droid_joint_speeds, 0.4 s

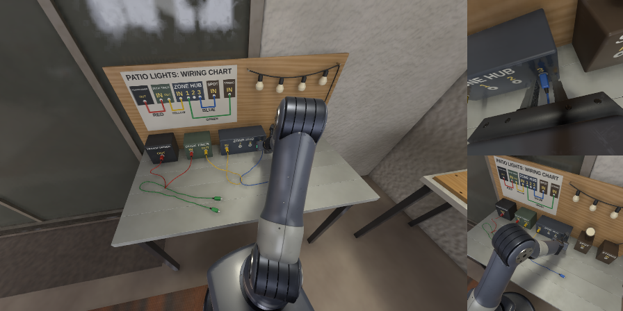R joints 31 42 90 86 15 79, 606 -279 69, 73 -14 -67, -18 -98 1, 28. Torso joints 428. Camera 18 105 661, 67 -24 -70, -35 -94 -1

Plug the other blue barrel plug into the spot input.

[-0.02, -0.22, 0.18, 0.12, -0.12, 0.01, 0.69, 0.000]
